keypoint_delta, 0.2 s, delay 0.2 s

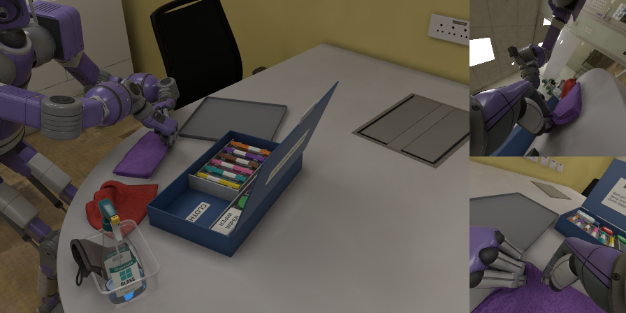R -252 823 1311, -5 97 22, 98 9 -18, 0, tips 16 39 123, 17 55 125, 7 45 63, -10 43 56. L -274 821 1361, 18 66 -73, 19 71 68, 0, tips 13 -41 122, 17 -52 123, 7 -45 63, -10 -43 56. Base. Camera 847, -2 56 83, 100 4 0

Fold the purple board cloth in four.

R507499497490499503508501500t499490501i499511501m499498510r500499509 L500500500t507467482i507531481m500500501r500500500
